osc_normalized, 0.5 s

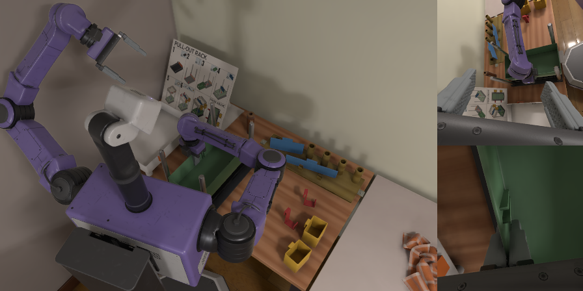R 448 56 75, -1 0 -100, -30 -95 1, 7. L 403 187 548, 12 -70 -71, -73 42 -54, 94. Base. Camera -278 -378 1186, 58 26 -77, 35 -94 -5

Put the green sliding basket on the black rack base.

[0.006, -0.009, -0.064, -0.065, 0.020, 0.000, 1.00, 0.000, 0.000, 0.000, 0.000, 0.000, 0.000, -1.00, 0.000, 0.000, 0.000]
